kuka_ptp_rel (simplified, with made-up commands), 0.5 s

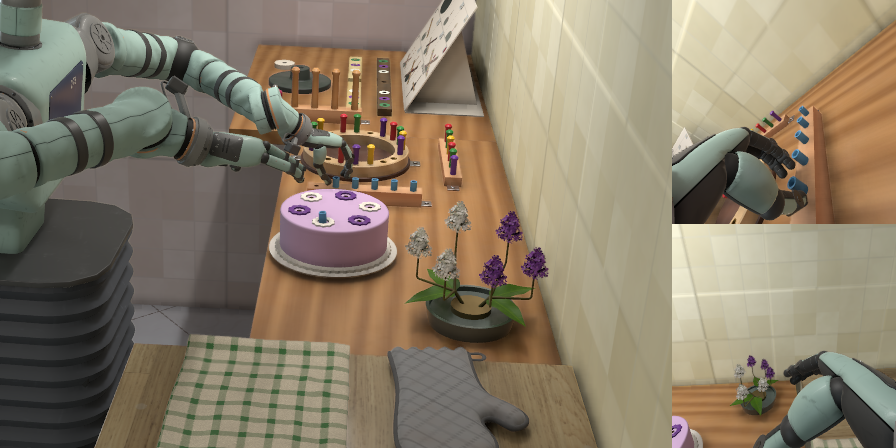R joints 32 100 -13 140 -136 47 -77, 441 -212 284, 34 69 -64, 93 -34 12, 81, tips 13 -10 103, 18 89 104, 3 90 105. L joints 36 70 -42 117 47 -95 115, 514 358 51, 23 12 -97, -84 -48 -26, 24, tips 13 -21 105, 20 -58 106, 6 -58 105. Torso joints 262. Base. Camera 596 -1657 857, -4 91 -41, 100 6 4

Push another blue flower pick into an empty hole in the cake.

L: PTP_REL {A1 -0.21, A2 -0.19, A3 -0.16, A4 -0.27, A5 -0.52, A6 0.37, A7 -0.05}
L: GRIP(7.0)
L: SET_thumb({thumb_x 0.0, thumb_y -5.3, thumb_z 0.0})
L: SET_index({index_x 0.1, index_y 5.4, index_z 0.1})
L: SET_middle({middle_x 0.0, middle_y 6.1, middle_z 0.2})
